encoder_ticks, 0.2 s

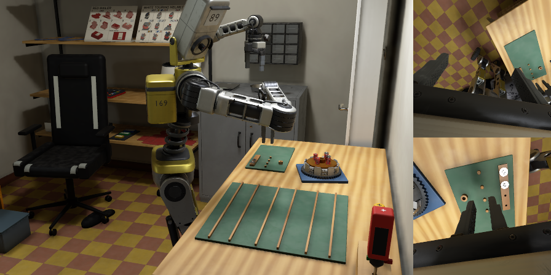R joints 77 25 -80 114 -99 100 22, 352 -52 111, -1 -2 -100, -91 41 0, 23. L joints 149 61 -124 100 -61 105 -125, 378 331 351, 0 0 -100, 35 -94 0, 110. Torso joints 469. Base. Camera -76 -1640 640, 11 95 -30, 99 -12 -1
2919,2336,1133,3349,920,3181,2295,23,3744,2737,641,3181,1357,3246,628,110,469,0,0,2048

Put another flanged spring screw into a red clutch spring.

2879,2305,1102,3404,873,3163,2454,26,3744,2737,641,3181,1357,3245,628,110,469,0,0,2048
